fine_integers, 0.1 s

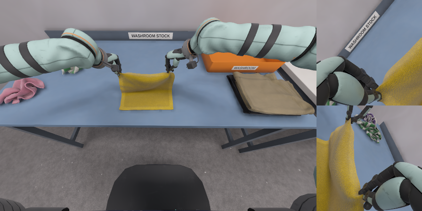R 566 -53 953, 4 7 -100, 60 79 8, 0, tips 12 45 101, 19 46 106, 4 33 99. L 554 179 951, 8 -1 -100, -99 11 -8, 0, tips 14 -34 105, 18 -46 105, 4 -43 106. Base. Head 0 46. Camera 184 0 1274, 52 0 -85, 0 -100 0
56627,-5323,95251,9973,29549,1203,0,1163,4460,10090,1888,4622,10638,421,3251,9930,55420,17870,95103,-20618,22970,-951,0,1399,-3385,10489,1797,-4571,10547,426,-4319,10622,0,0,0,13,7985

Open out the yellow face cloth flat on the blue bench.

57962,-5307,93991,9834,29580,1070,0,1809,7017,8283,1459,1770,9024,476,3140,9880,56742,17905,93832,-20619,22977,-940,0,1872,-7246,8023,1544,-2045,9044,412,-2883,9780,-1,0,0,8,7984
